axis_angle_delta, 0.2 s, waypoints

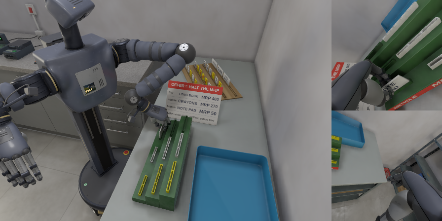R 369 -360 1155, 0 0 -100, 98 -17 0, 96, tips 15 -12 123, 21 106 124, 4 106 125, -13 107 122, -28 104 102. L 395 157 926, 0 21 -98, -86 -49 -11, 10, tips 15 -33 124, 24 -58 127, 7 -59 125, -10 -43 56, -22 -42 51. Base. Camera 884 -344 1641, -51 55 -66, 74 67 -1

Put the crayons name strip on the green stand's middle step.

right position: 0.0 0.0 0.0; thumb: 0.0 0.0 0.0
left gripper: 1.6; thumb: 0.0 0.2 0.0; index: -0.1 -0.4 -0.1; middle: 0.0 -0.3 0.0; ring: 0.0 0.1 0.5; little: 0.0 0.1 0.4
base: 0.0 0.0 0.0
